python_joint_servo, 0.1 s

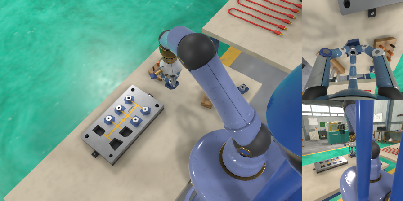R joints -8 33 -32 108 23 46 3, 482 -135 960, 0 0 -100, 76 -65 0, 18, tips 0 -16 144, 16 8 145, -14 10 145. Torso joints 585. Base. Camera -5 428 1965, 41 -36 -84, -76 -64 -10
arm.servo_j([-0.133, 0.572, -0.562, 1.881, 0.407, 0.805, 0.060])
arm.gripper.move(0.018)
arm.move_thumb(0.000, -0.016, 0.144)
arm.move_index(0.016, 0.008, 0.145)
arm.move_middle(-0.014, 0.010, 0.145)
torso.move(0.585)
base.move(0.000, 0.000, 0.000)

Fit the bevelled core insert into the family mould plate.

arm.servo_j([-0.286, 0.541, -0.546, 1.922, 0.385, 0.783, 0.195])
arm.gripper.move(0.021)
arm.move_thumb(0.000, 0.011, 0.126)
arm.move_index(-0.020, -0.011, 0.114)
arm.move_middle(0.019, -0.012, 0.115)
